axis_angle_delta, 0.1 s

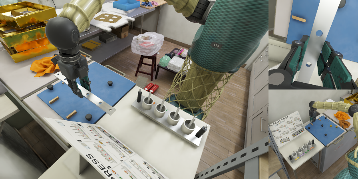R 934 -310 166, 0 0 -100, -100 -9 0, 29. Camera 1092 81 567, -56 -42 -72, -65 76 7

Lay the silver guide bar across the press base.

position: -3.3 4.3 0.4; rotation: 0.58 0.81 0.09 0.5; gripper: 0.0
